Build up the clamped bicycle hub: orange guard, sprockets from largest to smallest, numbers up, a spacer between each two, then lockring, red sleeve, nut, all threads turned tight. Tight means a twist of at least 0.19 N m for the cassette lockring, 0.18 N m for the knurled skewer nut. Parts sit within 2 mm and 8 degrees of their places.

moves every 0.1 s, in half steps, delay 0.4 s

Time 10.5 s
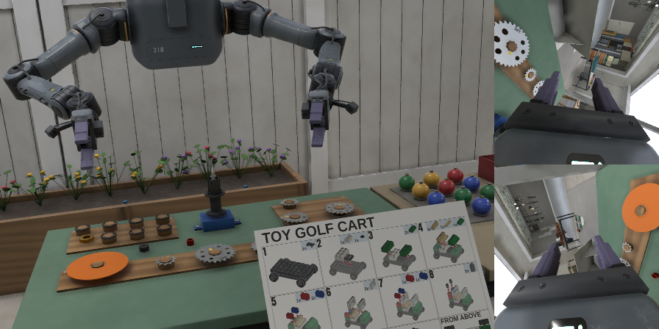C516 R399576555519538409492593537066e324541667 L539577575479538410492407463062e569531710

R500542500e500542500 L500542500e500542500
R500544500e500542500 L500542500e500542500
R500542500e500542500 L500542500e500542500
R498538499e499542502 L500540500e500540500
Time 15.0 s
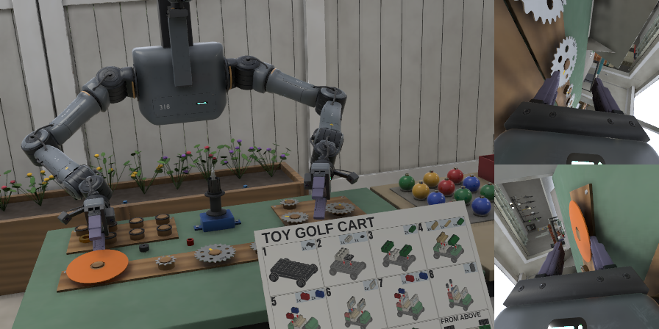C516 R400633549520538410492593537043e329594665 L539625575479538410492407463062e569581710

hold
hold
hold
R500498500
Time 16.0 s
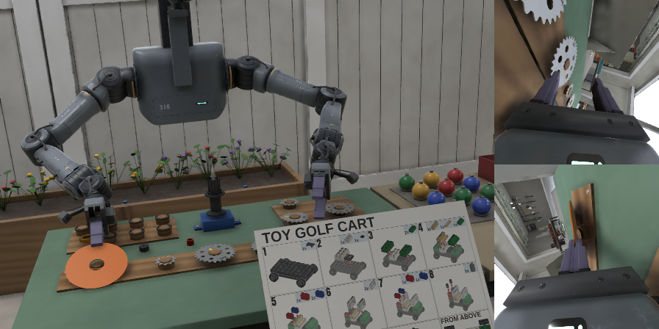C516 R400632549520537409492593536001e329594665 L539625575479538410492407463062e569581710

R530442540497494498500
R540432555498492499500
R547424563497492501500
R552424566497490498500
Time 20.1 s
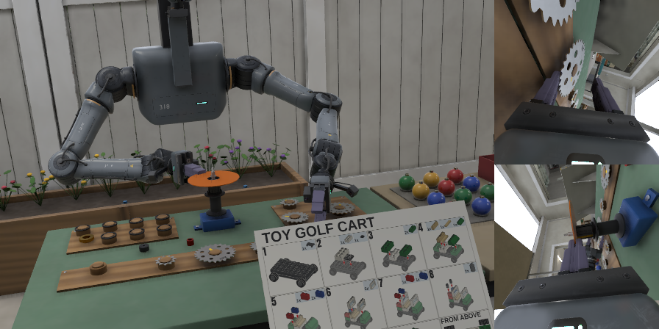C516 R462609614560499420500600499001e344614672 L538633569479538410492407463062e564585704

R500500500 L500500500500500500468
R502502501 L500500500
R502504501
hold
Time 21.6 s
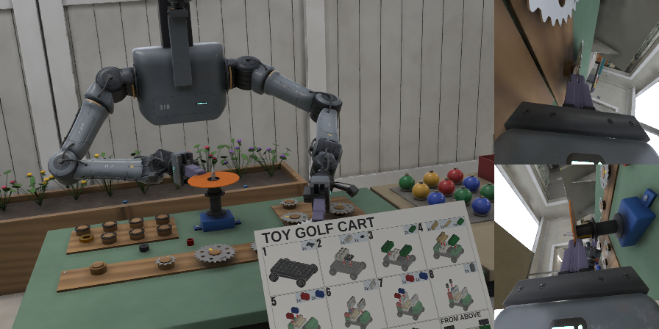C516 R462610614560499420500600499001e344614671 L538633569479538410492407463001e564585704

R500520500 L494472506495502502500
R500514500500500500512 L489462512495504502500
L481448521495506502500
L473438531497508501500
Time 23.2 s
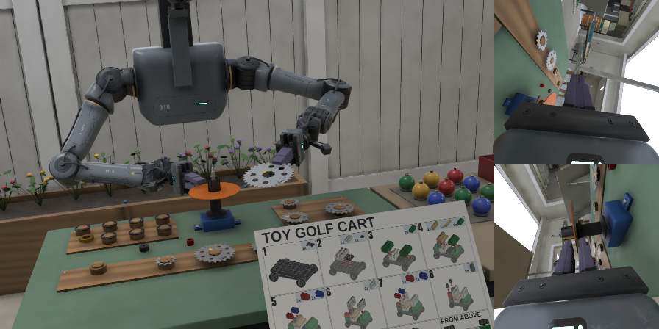C516 R460618616560499420500600499013e343616674 L512598590449519416491402483001e575576719

R475514488506484551500e446418465 L441502536495510504500
R475518484505482556500e456414464 L446504534498506503500
R475520484506482554500e468410459 L456510530498504503500
R474520485506482554500e486400447 L467514523496504503500
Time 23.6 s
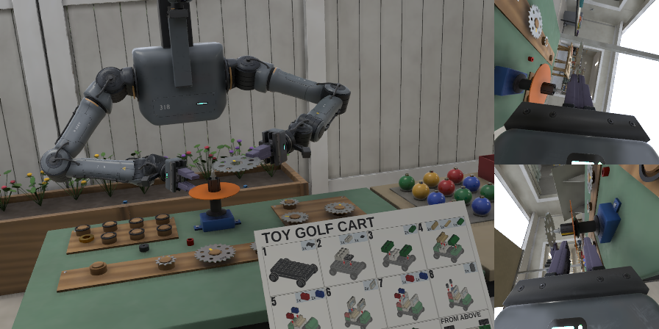C516 R455619621563509423487599501036e335611675 L494595600431505428497400497001e574579719

R472520484507482557500e506396437 L481516513
R469520482507484557500e525406436 L491520504
R469520482507484557500e545428440 L497522501
R468522484509482558500e558446445 L501526503
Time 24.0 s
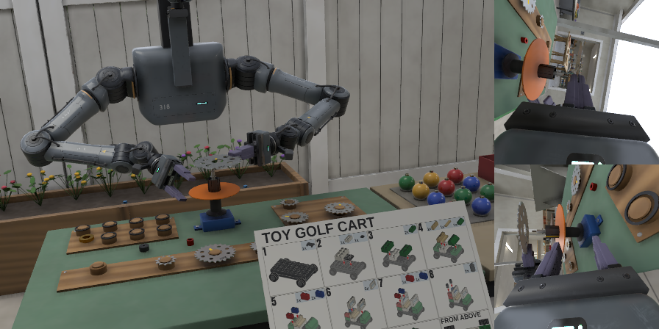C516 R449622618563537432449586500058e325593667 L482596608427501432500400499001e573581719

R468520484509482558500e566452448 L502526501
R466518483508482559500 L501522498
R469516485507484557500 L501514498
R475514488508486551500e573448460 L500508500
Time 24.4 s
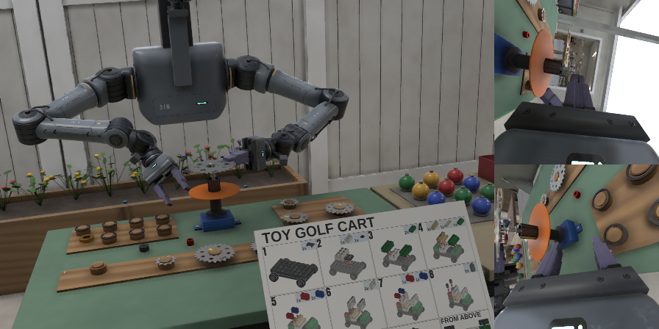C516 R443626614552561440422562495058e330573654 L479600610426500433500400500001e572584719

R481512494506488538500e559444473
R487506495503492523500e536460488 L500502500
R492504498503498511500e519482495
Re508496498
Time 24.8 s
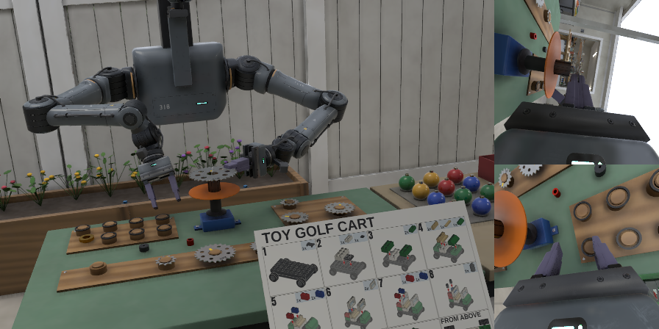C516 R435629610528581449404524486058e344564644 L480605610426500433500400500001e571586719

hold
hold
R501504503500498500500 L500508500499502502500
R501508503e501492498 L502514501
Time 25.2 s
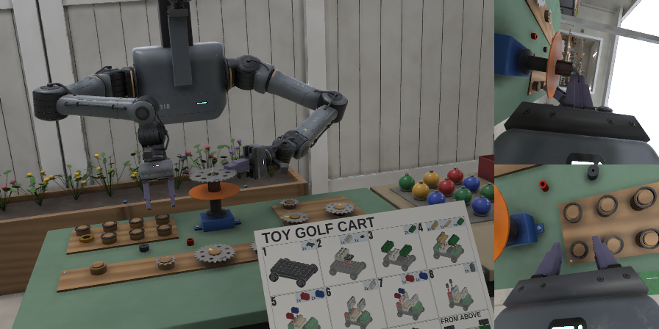C516 R431631608510588453402500479058e352555640 L480606610426500433500400500001e571586719

R499514502e503488499 L501514503
R499520502e503494499 L502508501
R500522500
R500522500
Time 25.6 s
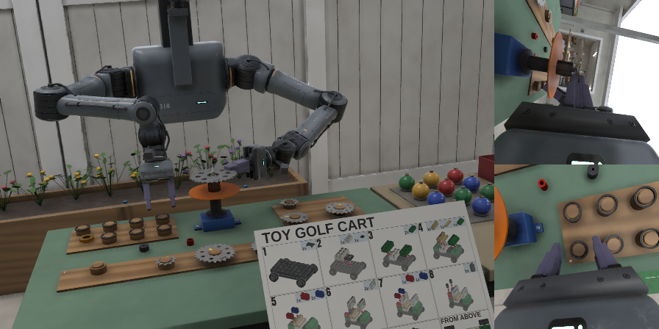C516 R431632608510588453402500479058e352556640 L480607610425500433500400500001e571586719

R502518501
R502512501500500500460 L499500502
R500504500500500500460 L497500501
R500500500500500500460 L498500499
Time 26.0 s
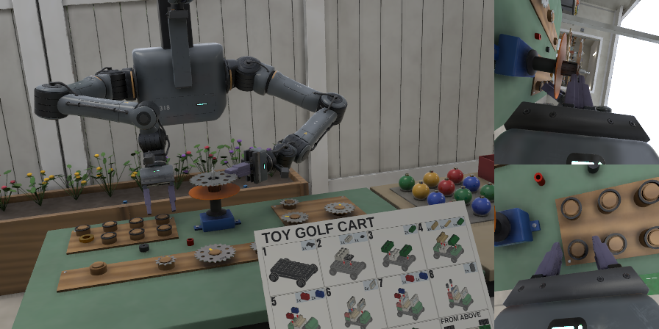C516 R430636609510588453402500479058e353554640 L480609610425499434500400500001e571588719

L501500498
L504500500
R500500500500500500460 L502498501
R500500500500500500490 L498498503
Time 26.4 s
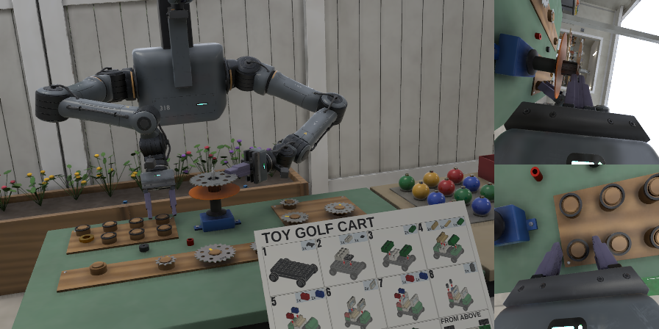C516 R431638609510588453402500479058e353556640 L480609610425499433500400500001e571588719

R500500500500500500490 L499500502
R500500500500500500490 L500500500
L501502498
L501502498
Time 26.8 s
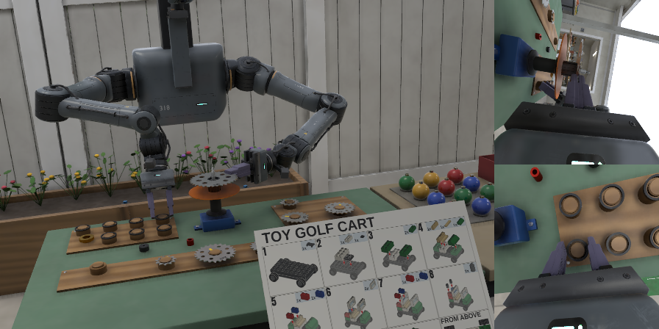C516 R431638609510588453402500479042e353556640 L480609610425499434500400500001e571588719

hold
L500500500
hold
hold
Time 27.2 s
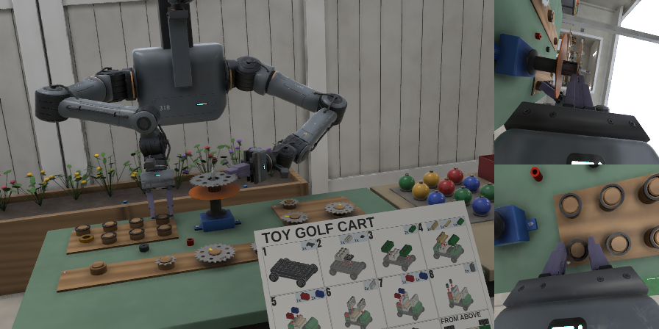C516 R431638609510588453402500479042e353556640 L480609610425499433500400500001e571588719

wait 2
R500498500 L500506500
R500496500 L500512500
R500492500 L500516500
R500486500 L500514500500500500511
R501484498 L500508500
R501482498e504476497
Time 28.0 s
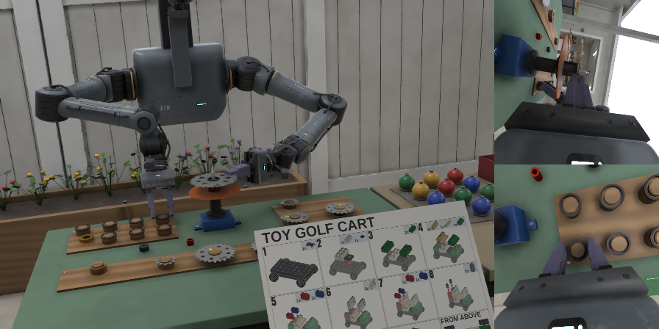C516 R431638609510588453402500479042e353556640 L480610610425499434500400500001e571588719

R506474501500498500500e511460497
R513464501500494500500e513458498
R523450504502490501500e513450501
R531436506500488500500e517440503 L500500500
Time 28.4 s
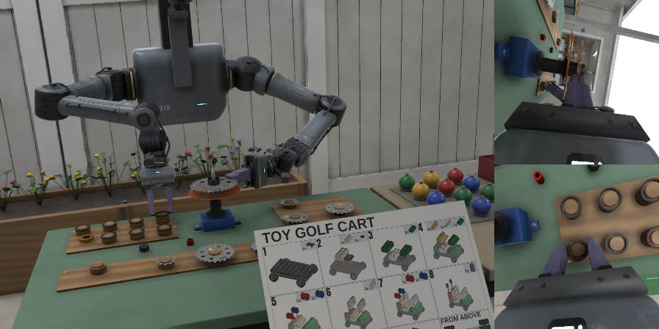C516 R431636609510588453402500479042e353555640 L480613610425500434500400500001e570589719

R540430502500486500500e519444504 L504500500
R546428496500486500500e528436507 L510500503
R550430489500486500500e530440508 L520500505
R554432485500488500500 L531500506
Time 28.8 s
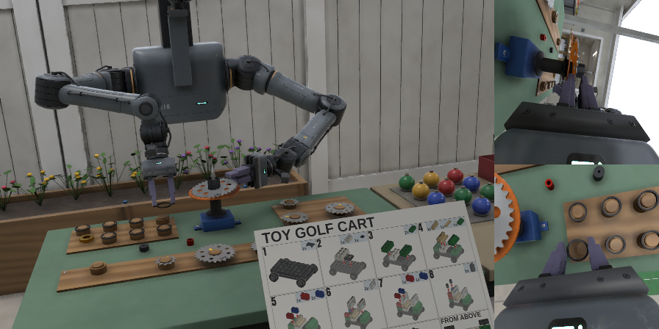C516 R434627609512588454403500474042e355545640 L480613610425500434500400500013e570589719

R557436479500490500500 L547498501
R558440478500492500500 L565498495501498498540
R560450479500492500500 L584500485505496496540
R559464480500492500500 L596504476507492495540
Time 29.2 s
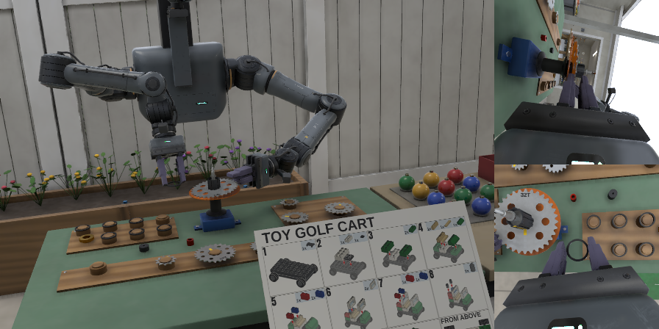C516 R443612608517588455407500464042e361531641 L482613611425499434500400500013e571588720

R561482481 L607512468510490494540
R559496485498496499500 L611518466511488492540
R549508491 L613518467512486491532
R534516492500498500500 L613518467512486491500
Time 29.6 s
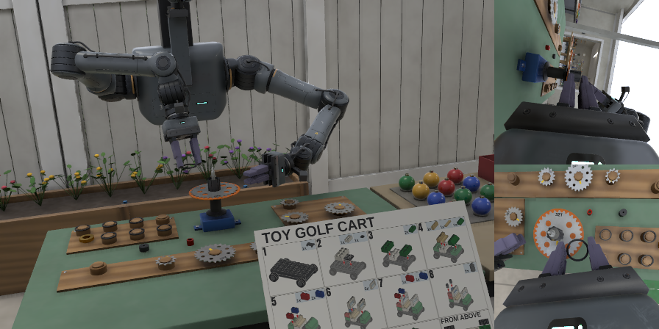C516 R456599604520588457409500458042e371526642 L496613610426502432499400499012e574585724

R519520495 L611520466512486491500e503480490
R508522498 L611518466510486490500
R501524498 L611518466510486490500
R500526500 L611520466512486491500
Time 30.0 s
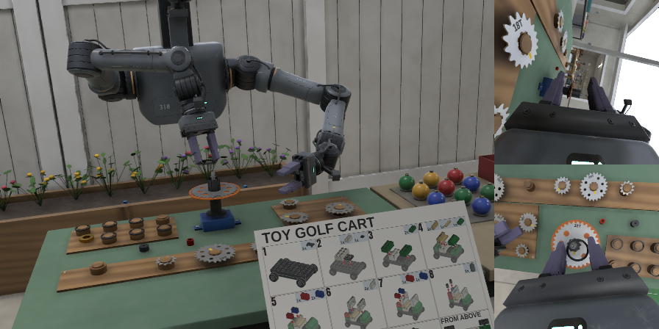C516 R469597600521588457411500455042e383526642 L520616602433511427494401490052e576581726

R499524502 L613518467512486491500
R500522500 L610518468512486491500
R498516499 L602516470512488491500
R498508499 L591514473511490492500
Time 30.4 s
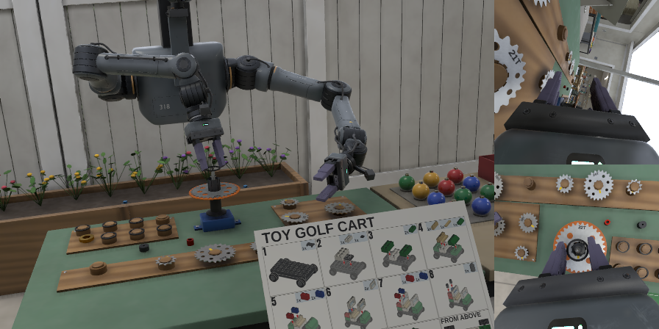C516 R471602600522588458411500454042e385528641 L546621595442522421488403481056e576577723

L566510480507492495500
L539506488504494497500
L518504496501496498500
hold
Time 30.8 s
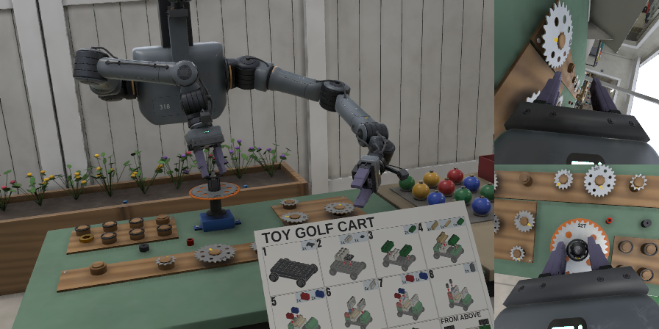C516 R472606600522588458411500454042e386531640 L567624588451532419484405472056e573576714

hold
R500500500
R500502500
R500506500 L500506500
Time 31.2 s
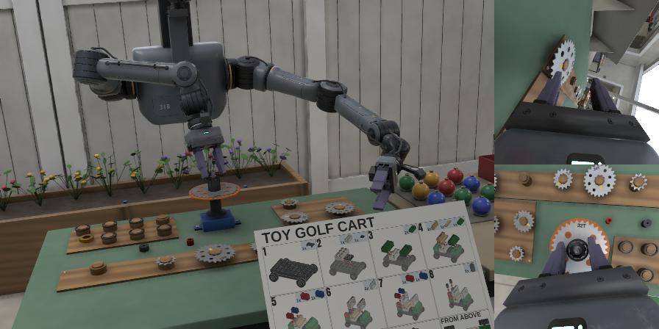C516 R471607600522588457411500454042e386531640 L580626585456537418483407467056e570575707

R502508501 L500514500
R502506501 L500524500
L500530500
R499502502 L496528495501500498500
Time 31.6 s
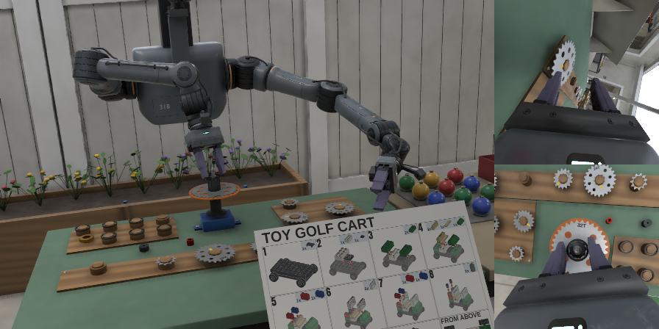C516 R471607600522588457411500454042e386531640 L580626585457537418483407467056e570575707

R497502501 L492522489
R499500497 L490510481
R502500497 L489502478
R503500499e505492503 L492498482
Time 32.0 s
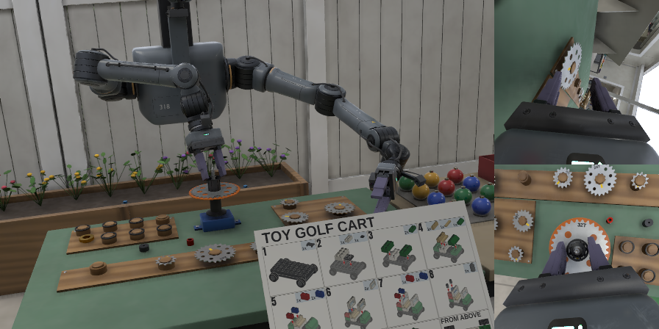C516 R471608600522588457411500454042e386532640 L580632585457537418483407467056e568577706

R503500504 L497500489500500500460
R499500502 L498500495500500500460
R497500501 L500500500500500500460
R498500499 L499500502
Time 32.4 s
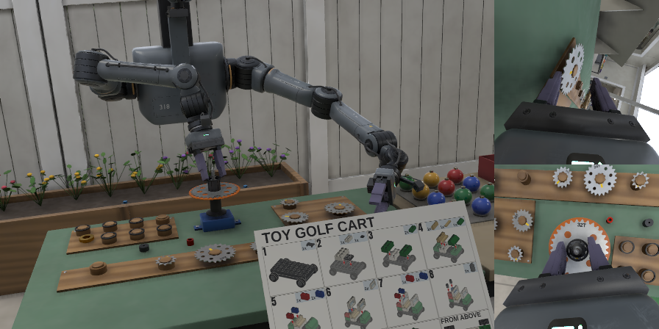C516 R471609600521588458411500454042e386532640 L578634581457538418482407467056e564579701

R501500498
R501502498 L500500500500500500460
R500504500 L501500498500500500470
hold
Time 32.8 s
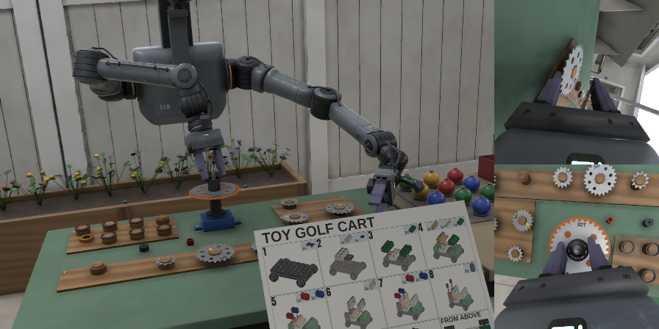C516 R471608600522588457411500454042e386531640 L578634580457538418482407467052e563579699

R500500500
hold
hold
hold
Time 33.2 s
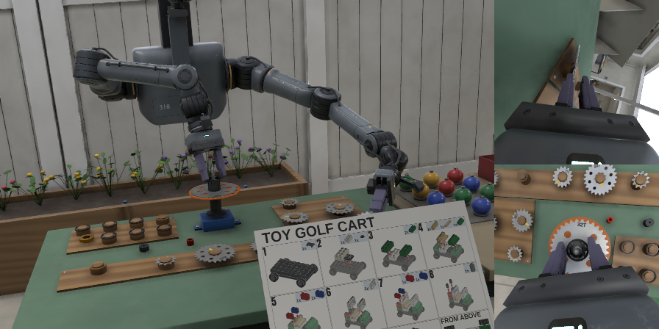C516 R471609600522588457411500454042e386531640 L578634580457538418482407467016e563579699

hold
R500506500 L500496500
R500514500 L500494500497500501500
R500522500 L500486500496500503500
R500526500 L499480502496498503500
R502524501 L493474501494496503500
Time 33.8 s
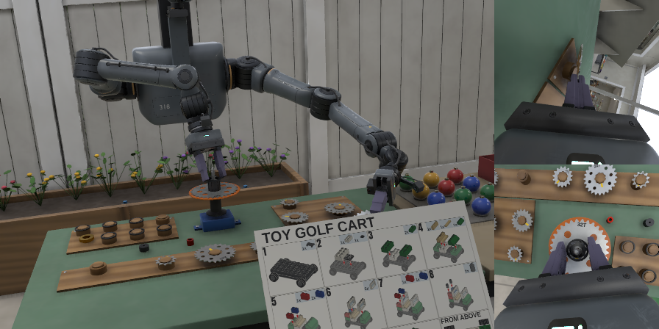C516 R471609600522588457411500454042e386531640 L577634580457538418482407467001e563579699

R502516501500500500513 L483474502491492504500
R500508500 L468470505489482503500
R500504500 L452464508489474503500e539504577
L437458510487468502500
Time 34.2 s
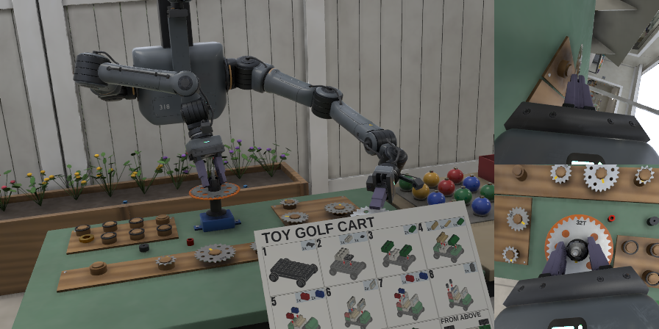C516 R471614600522588458411500454042e386534640 L577630580457535417484406469001e565579701

L421452513485460503500
L408450517484456505500
L402452523485460506500
R500496500 L400456527487466502500
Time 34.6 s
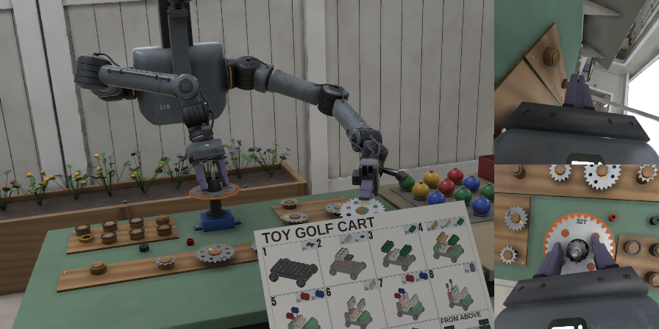C516 R472616600522588458411500454055e386535639 L569623581470528409490404474001e572580714

R500486500 L399460528488474500500
R500472500 L396466531491482500500e480526478
R501452498 L395468533494486499500e476526468
R499438497 L395468533494488499500
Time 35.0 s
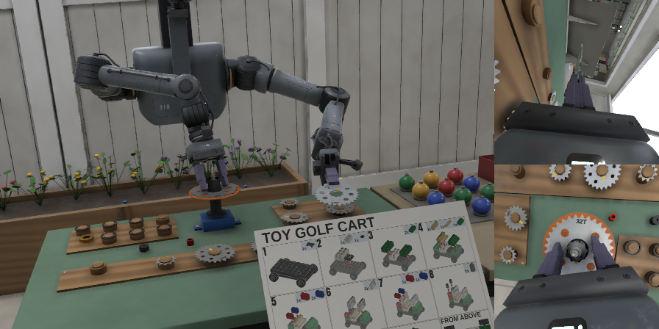C516 R471616600522588458411500454055e386535639 L551614585497518402499402482001e575583724

R492434498500498500500 L395470533494488499500
R474438497500496500504 L393468532492486498500
R447452496500494500500 L393468532492486498500
R424472492500490500500 L391472531492488498500e377578424
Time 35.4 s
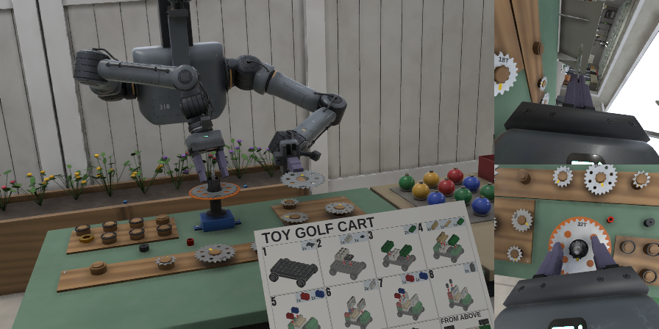C516 R472608600522588458411500454055e386532640 L526605593514511402501401489001e571588720

R408494488500488500500 L391476531492488498500e341610461
R409524486502486501500 L400484531495488497500e314630508
R426556484500486500500 L411492528495486497500e317608535
R447582480500486500500 L422498525495486497500e338572540
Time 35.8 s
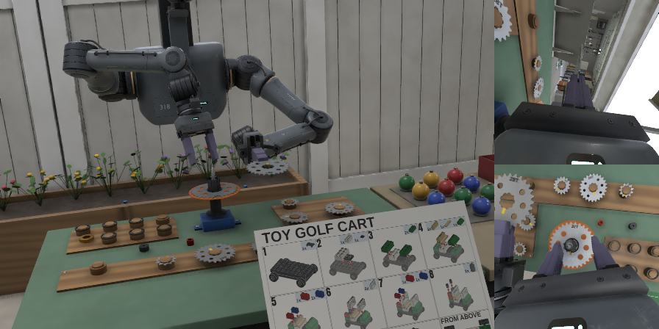C516 R463596599523588458413500451055e378525642 L503598601524507403502400494001e556600706

R462598474500486500500 L424502521495490497500e364544538
R467606472500488500500 L433508517495492497500e392528538
R470600476500490500500 L446514515e420518536
R475582479498490499500 L465522510498498499500e448514535
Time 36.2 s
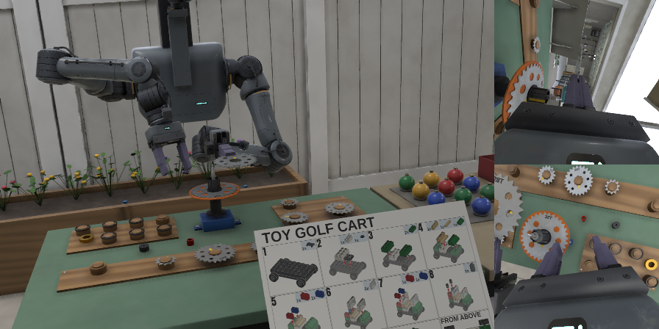C516 R447601596527588461418500443059e358529643 L483595607531504405502400497001e519624704

R485554485 L485528503498498499500e468514537
R491530491501496498500 L496532500e479514537
L500530500e486512538
R500502500500500500500 L500524500e486508533
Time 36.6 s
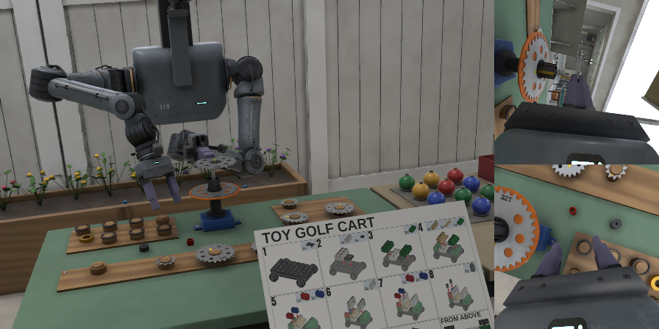C516 R439623590530588464424499435059e352541642 L469597611537501407501400499001e494632713

L500516500e488506525
L500510500e491504516
hold
hold
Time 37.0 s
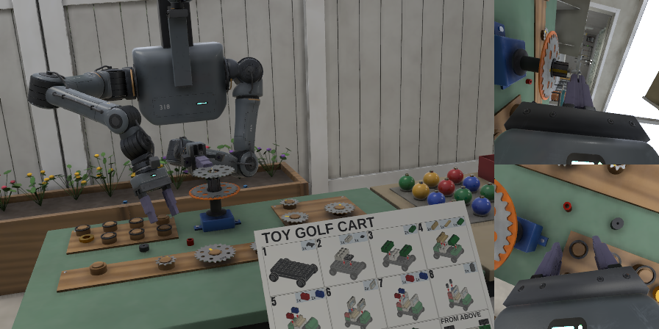C516 R436631588532588465426500432059e350546642 L467605612538500407500400500001e488634721

hold
R500504500 L498506499498496499500
R500508500 L494514499498492499500e489494487
R498514499 L494514499e493496487
R498518499 L498508499500498500500e500498496
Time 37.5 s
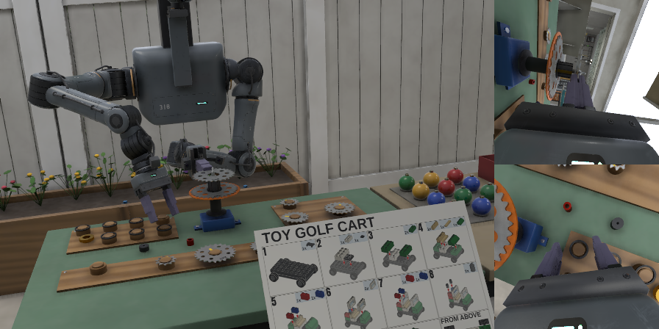C516 R436631588532588465426500433059e350546642 L466606612538500407500400500001e486635725

R500522500
R502522501 L503500502
R499518502 L500500500
R500510500500500500460 L497500498
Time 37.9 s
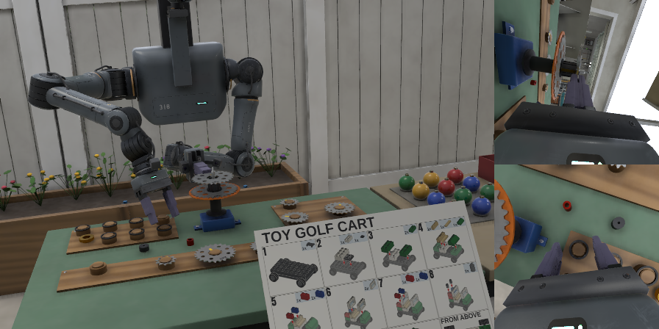C516 R436633588532588465426500433059e350547642 L465609611541500409500400500001e485635723

R498506499500500500460 L499500497
R500502500500500500460
L502500501
R500500500500500500460 L501500503e493504512
